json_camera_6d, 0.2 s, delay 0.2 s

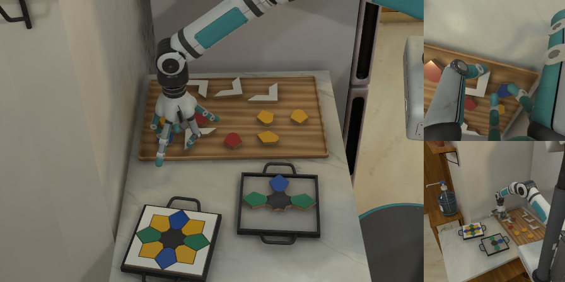R -84 -10 1624, 4 74 67, -76 -41 50, 53, tips 0 -35 147, 113 -36 129, 20 28 147, -20 28 147, -107 -35 135. Base. Camera 1138, -4 -74 -67
{"arm": {"position": [-0.084, -0.010, 1.624], "rotation": [-0.644, 0.533, -0.549, -0.764, -0.406, 0.502], "gripper": 0.053, "thumb": [0.000, -0.035, 0.147], "index": [0.113, -0.036, 0.129], "middle": [0.020, 0.028, 0.147], "ring": [-0.020, 0.028, 0.147], "little": [-0.107, -0.035, 0.135]}, "base": [0.000, 0.000, 0.000]}

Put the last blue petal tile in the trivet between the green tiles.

{"arm": {"position": [-0.126, -0.026, 1.668], "rotation": [-0.456, 0.612, -0.647, -0.889, -0.275, 0.367], "gripper": 0.054, "thumb": [0.000, -0.035, 0.147], "index": [0.112, -0.037, 0.130], "middle": [0.020, 0.027, 0.147], "ring": [-0.021, 0.028, 0.147], "little": [-0.110, -0.036, 0.132]}, "base": [0.000, 0.000, 0.000]}
